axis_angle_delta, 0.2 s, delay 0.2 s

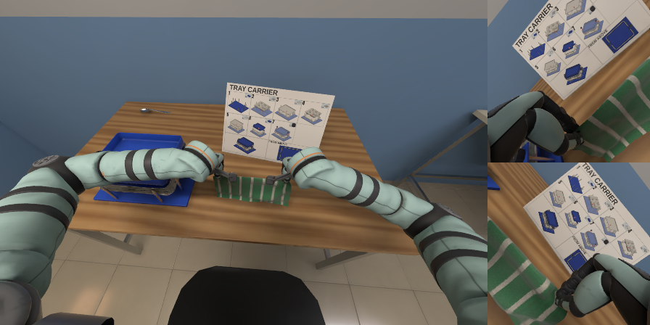R 443 -104 130, -2 0 -100, 100 -1 -2, 0, tips 12 28 104, 17 32 102, 6 37 105. L 446 112 130, -3 0 -100, -100 1 3, 0, tips 13 -25 104, 17 -37 104, 6 -37 105. Base. Head 4 44. Camera 140 6 582, 62 5 -78, 7 -100 -1

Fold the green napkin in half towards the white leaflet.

right position: 5.2 -0.1 -3.8; rotation: 0.05 1.00 -0.01 4.9; thumb: 0.2 1.4 -0.6; index: -0.1 -0.5 -0.3; middle: -0.1 -0.5 -0.3
left position: 5.2 -0.1 -3.8; rotation: -0.04 1.00 0.01 4.6; thumb: 0.2 -1.7 -0.5; index: -0.2 1.1 -0.6; middle: -0.2 0.5 -0.3
base: 0.0 0.0 0.0
head: -0.2 0.0
